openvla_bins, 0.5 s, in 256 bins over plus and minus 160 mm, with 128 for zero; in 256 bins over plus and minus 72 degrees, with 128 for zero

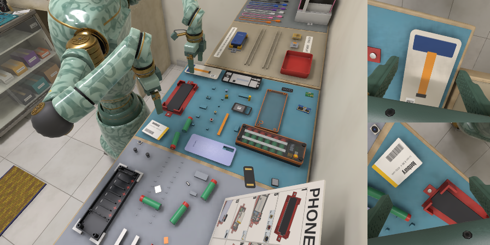R -108 -80 738, 8 62 78, -46 -67 59, 110. L 55 -261 947, 9 63 77, 44 -72 54, 83. Base. Camera 610, -9 -63 -77

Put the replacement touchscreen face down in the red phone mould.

128 128 128 128 128 128 255 131 138 140 128 128 128 192 128 128 128
